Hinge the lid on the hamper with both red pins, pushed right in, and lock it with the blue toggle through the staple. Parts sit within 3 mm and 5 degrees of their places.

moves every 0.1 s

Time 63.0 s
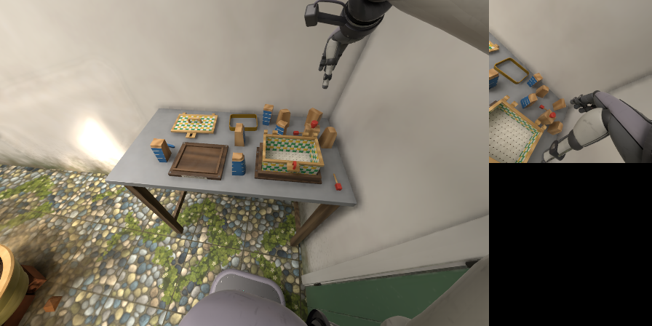C552 R548549354500600500522500597080t513490603i518589604m503590605r489590602e558519259 E514551

R499499499
hold
Ri501500500r500491501
Rm501500500r500464495
Ri502500500m502500500r502446473
Rr502455456
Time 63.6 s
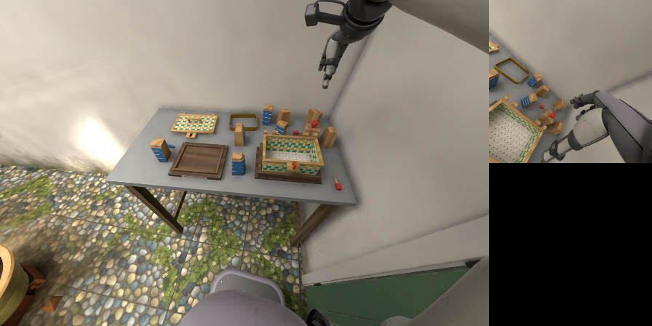C552 R548549354500600500522500597080t513490603i519589604m504590605r489556598e558519259 E514551

Rr502477459
hold
Rr500500493
Rr500500497
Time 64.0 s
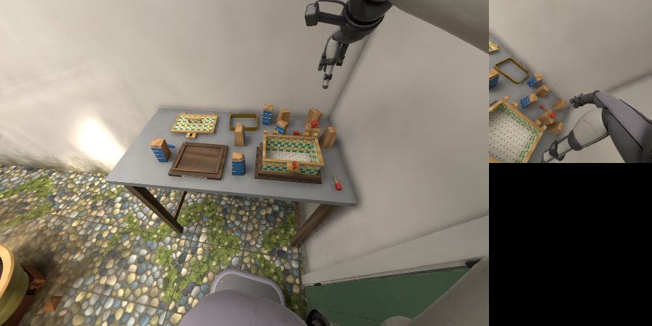C552 R548549354500600500522500597080t513489603i520589604m505590605r491533557e558519259 E514551

B502503502
B507511507
B514521514
R495501504 B521531521
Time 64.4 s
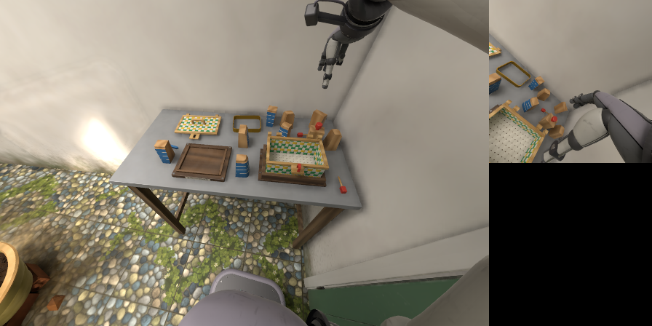C551 R548548354500600500522500597080t513489603i520589604m505590605r491533556e557519260 E514551

B526540527
B530547531
B532551534
B533553535
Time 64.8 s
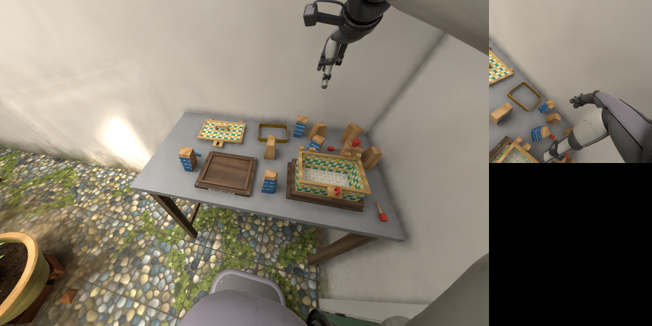C552 R548549354500600500522500597080t513489603i520589604m505590605r491533556e558519259 E514551

B533553535
B532551534
B529547531
B525540526
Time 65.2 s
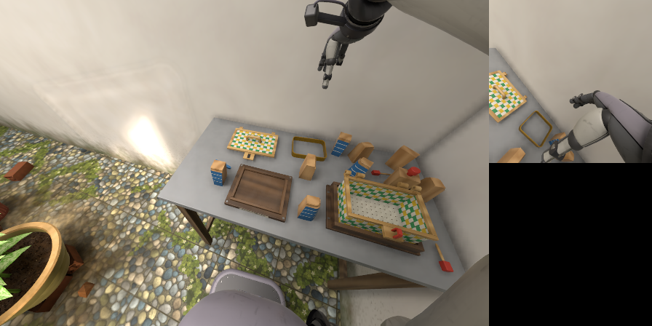C552 R548549354500600500522500597080t513489603i520589604m505590605r491533556e559519258 E514551

B520531521
B514521514
B507510507
hold
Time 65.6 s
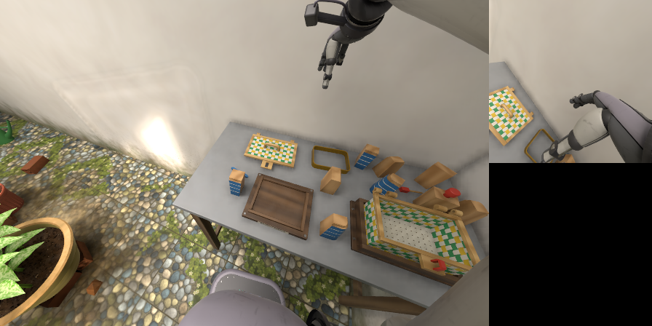C552 R548549354500600500522500597080t513489603i520589604m505590605r491533556e559519257 E514551

hold
hold
hold
hold
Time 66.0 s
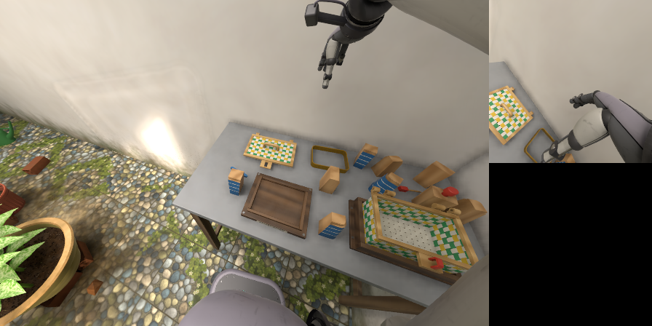C552 R548549354500600500522500597080t513489603i520589604m505590605r491533556e558519259 E514551

hold
hold
E497500
E479500
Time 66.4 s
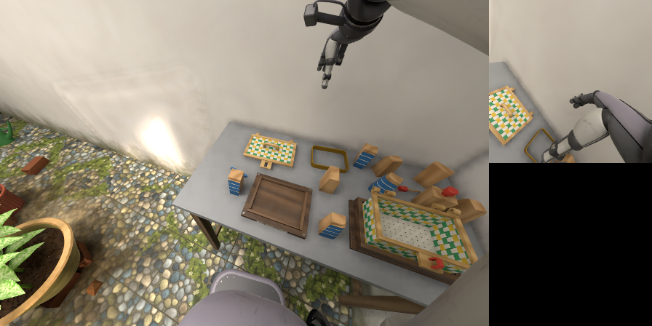C552 R547549354500600500522500598080t513489603i520589604m505590605r491533556e558519259 E513551

E449500
E416500
E392500
E385500
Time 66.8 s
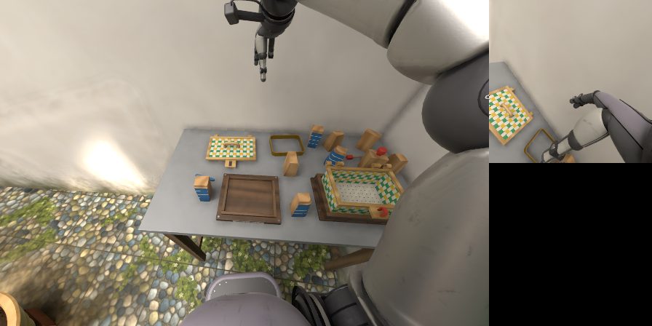C552 R501549363500600500486500599080t513489603i520589604m505590605r491533556e544519277 E493551

E396500
E426500
hold
hold
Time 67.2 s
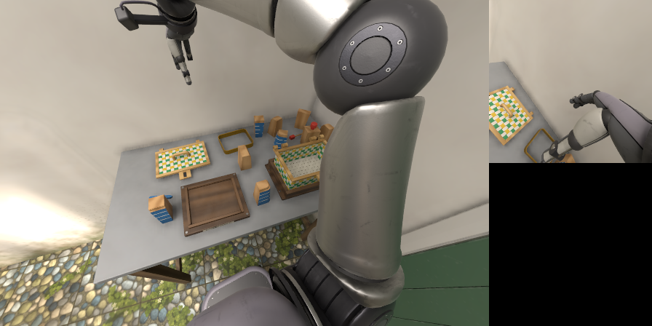C552 R459549356500600500457500590080t513489603i520589604m505590605r491533556e527519288 E475551

hold
hold
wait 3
R499501499
R496507500500500499500
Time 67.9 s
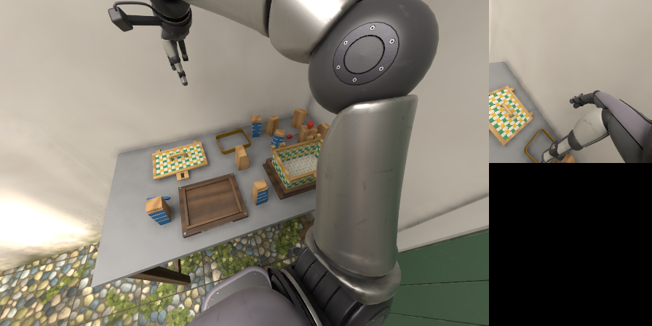C552 R458549356500600500456500590080t513489603i520589604m505590605r491533556e526519289 E474551

R490520502499500497500e494509511
R482535504499500495500e489516521
R475550506498500493500e486525529
R470560505499500493500e483532533
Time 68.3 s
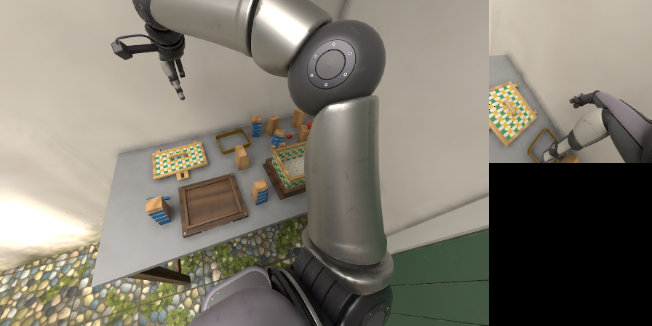C552 R452562358506600498456504590080t513489603i520589604m505590605r491533556e523524294 E474551

R466567503e482538535
R464569501500501498500e482545535
R464567500501502500500e483549532
R467562499502503503500e485551529
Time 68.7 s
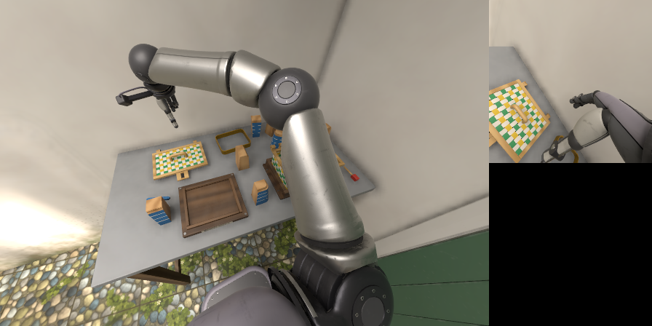C552 R440586358509600498457506590080t513489603i520589604m505590605r491533556e516539306 E474551

R471555498502503505500e489549524
R476545498502504507500e492545519
R482535499501504506500e495537513
R488524499501503505500e497527509
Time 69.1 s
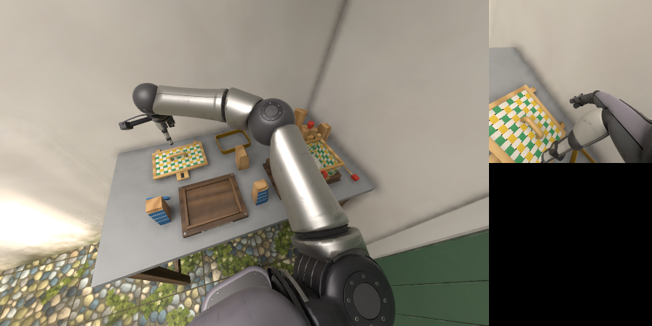C552 R431602358502600499461502592080t513489603i520589604m505590605r491533556e513555313 E474551

R493513499501502503500e499517505
R497505499
R499501499
hold
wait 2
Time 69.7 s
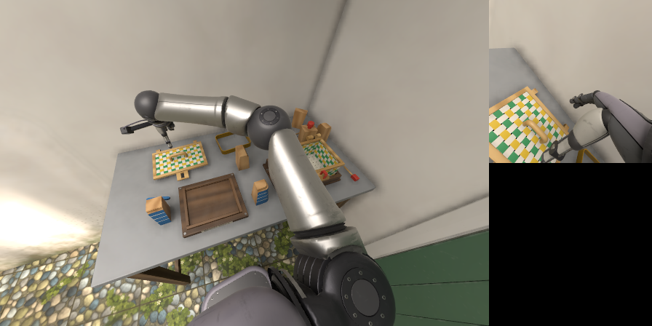C552 R430604358500600500462500593080t513489603i520589604m505590605r491533556e512559315 E474551

hold
R500498498
hold
R500498498
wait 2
R500509499t500505501i500492501m500495500
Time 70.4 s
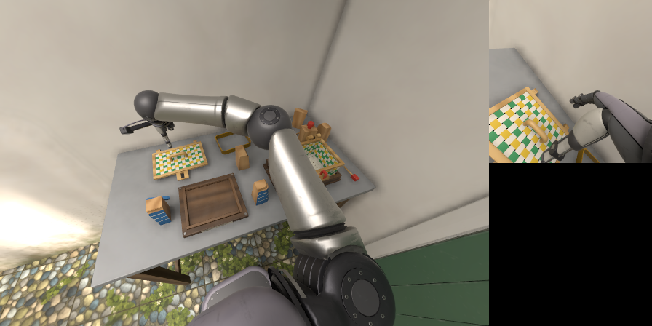C552 R430604358500600500462500593080t513489603i520589604m505590605r491533556e512559315 E474551

R500521499t500509501i500488501m500491500
R500532499t500511501i500486501m500488500
R500537499500500501500t500513500i500488500m500488500
R501538499t500512500i500489500m500488500
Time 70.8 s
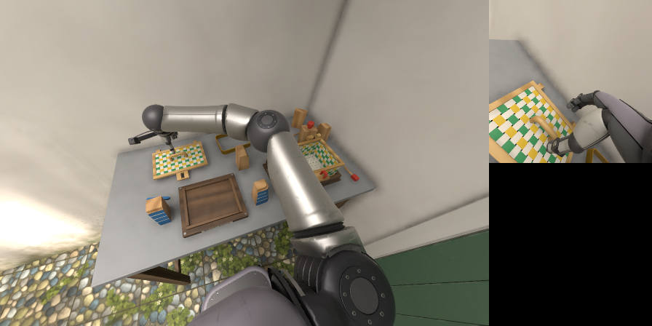C552 R430615358500600500462500593059t513503605i520572606m505576605r491533556e512562315 E474551

R501536499t500512500i500489500m500488500e500518504
R501531499t500513500i500490500m500488500e499516503
R500524499t500505500i500495500m500490500e499513502
R499513499t500504500i500496500m500495500e498508501
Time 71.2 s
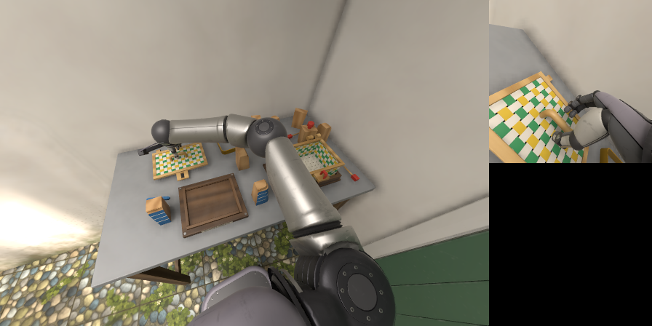C552 R430626358500600500462500593035t513514605i520562606m505563605r491533556e512568316 E474551

Rt500503500m500497500
hold
Rt500502500i500498500m500498500
Rt500506499i500495499m500495499r500501498
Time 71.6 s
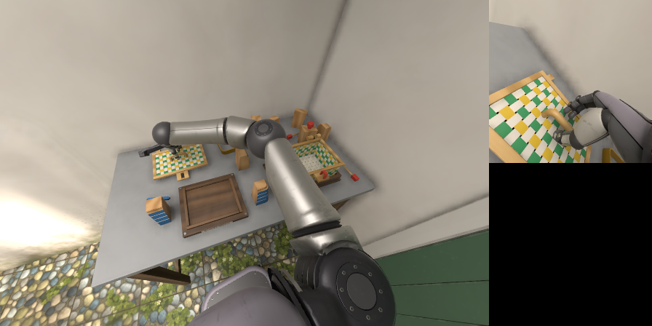C552 R430627358500600500462500593031t513517605i520560606m505561605r491533556e512569317 E474551

Rt500501500i500499500m500499500r500501500
Rt500505499i500497499m500498499r500500499
Rt500502500i500497500m500498500r500500501
Rt500504500i500495500m500496500
hold
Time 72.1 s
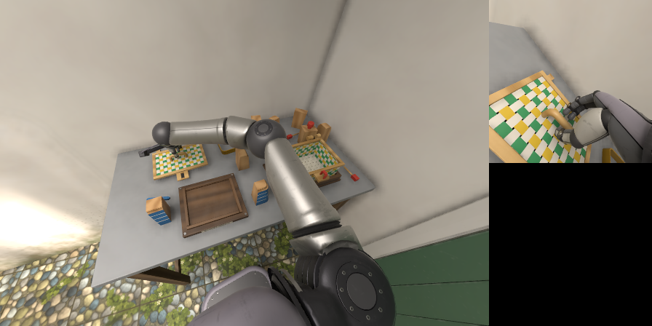C552 R430627358500600500462500593022t513521604i520555605m505557605r491534555e512569317 E474551

Rt500503500i500496500m500496500
Rt500504500i500495500m500496500
Rm500496500
Rt500503500i500495500m500496500
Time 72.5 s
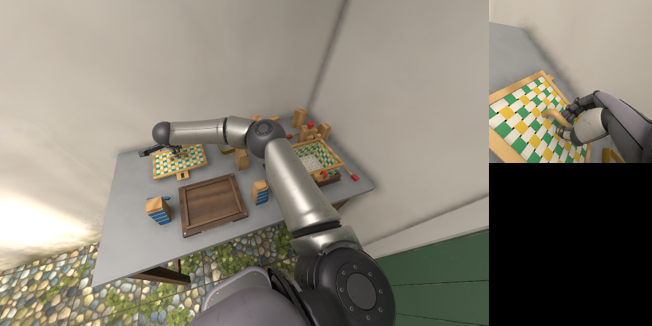C552 R430627358500600500462500593013t513525604i520550605m505552605r491534555e512569317 E474551

Rt500504500i500495500m500496500
Ri500495500m500496500
Rt500499500i500500499m500496500
R500500499i500501499m500495500
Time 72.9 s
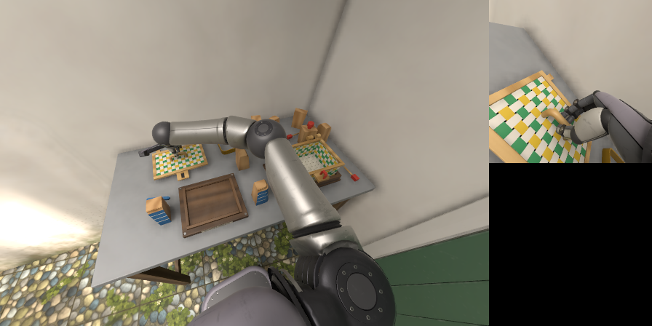C552 R430627358500600500462500593009t513526605i520547606m505548605r491534555e512569317 E474551

Rt500505499i499496499m500499500
Rt500511498i499494499m500499499r500500498
Rt501514497i499492499m500498498
R500498499i499494498r500500497
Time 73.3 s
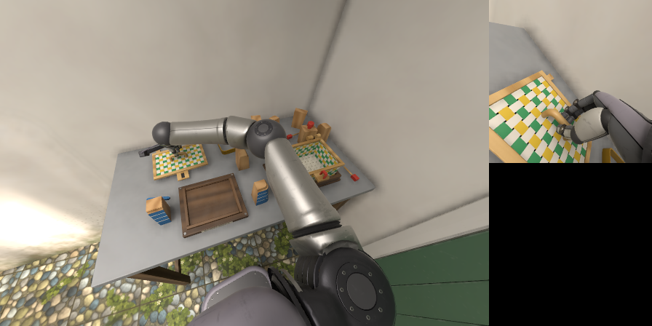C552 R430627358500600500462500593008t513527605i520547606m505548605r491534554e512569317 E474551

R500491499i498492498m500495498
R500482499i498492497r500500498
R500468499r500500498
R500457498
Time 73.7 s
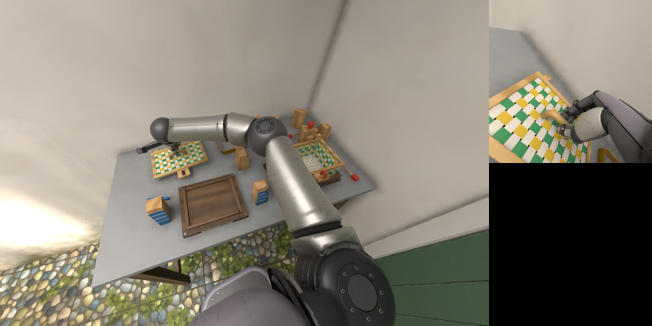C552 R430622358500600500462500593007t512527605i520546606m506548605r491534552e512566316 E474551

R500451498r500500498e502479496
R500451499e501482496
R500460499r500501498
R500470499
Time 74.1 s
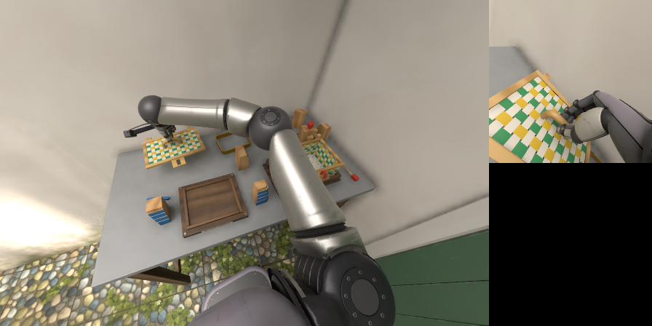C552 R430606358499600500462500593007t512527605i520546606m506548605r491534550e513559315 E474551

R499483498
R500491499t503512497r500501498
R500497499
hold
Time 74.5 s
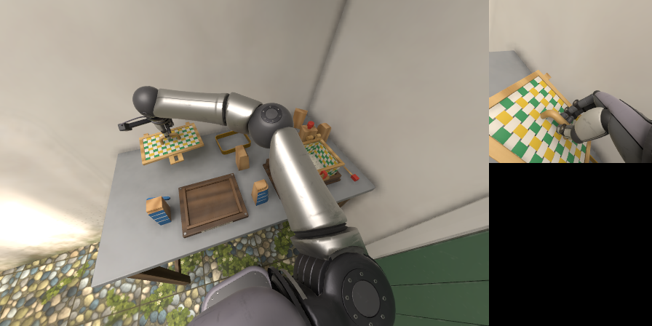C552 R430602358500600500462500593007t513527605i520546606m506547605r491536548e513558314 E474551

hold
R500488499
R501476499
R507461497
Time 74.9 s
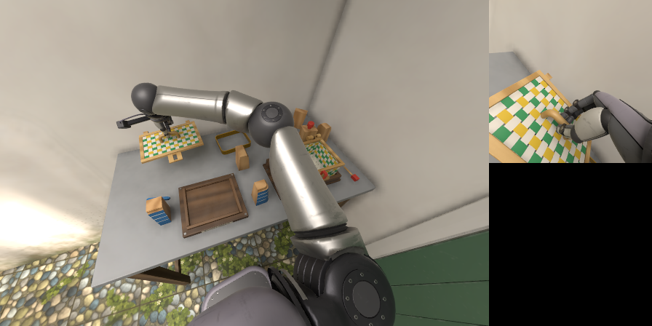C552 R431598358500600500463500593007t513527605i520546606m506547605r491536547e513556314 E474551

R518454496500501500500e515482497
R537460494e536483502
R555473492500502500500e555487504
R567485491500502500500e567491504
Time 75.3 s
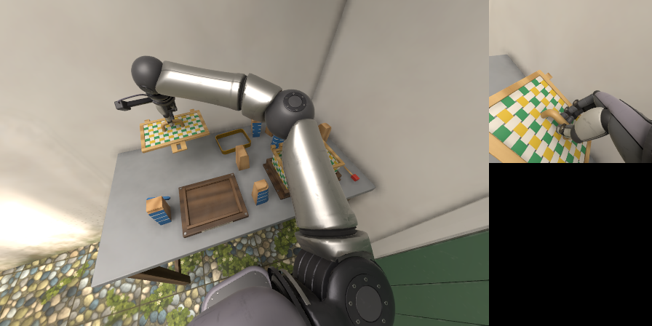C552 R441585357499600500464500593007t513527605i520546606m506547605r491536547e523550314 E474551

R571491490500502500500e571497500
R572494489500502499500e570501495
R571495489500502499500e568506490
R572495489499503499500e565510486
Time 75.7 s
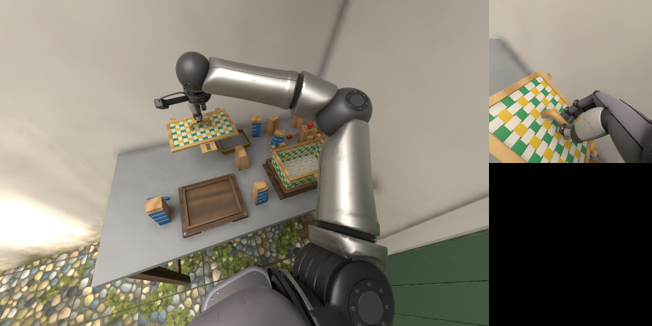C552 R466583354499600501466499594007t513527605i520546606m506547605r491536547e548550313 E474551

R571495489
R571495489499502500500
R571495489499502499500
R571495489500502499500
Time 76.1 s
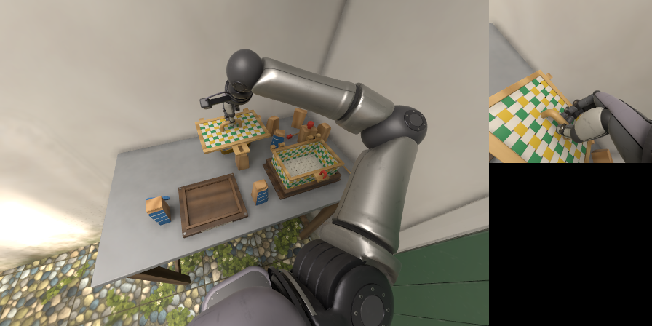C552 R491581351499600500469500595007t513527605i520546606m506547605r491536547e570555306 E474551

R571494490500502499500
R571495490499502500500
R571495490499503500500
R570495490
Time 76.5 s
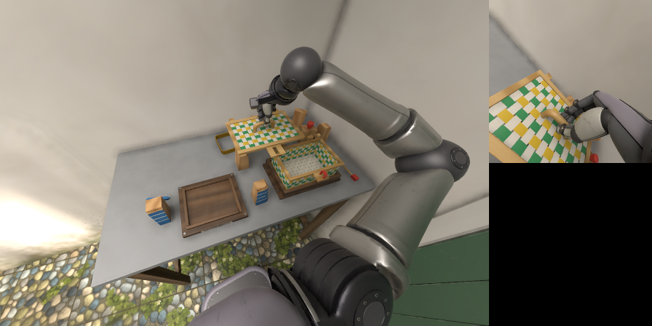C552 R517579348499600500471500596007t513527605i520546606m506547605r491536547e586565295 E474551

R570494490500502499500
R570494490500502499500
R568496491500502499500
R559505492499502499500
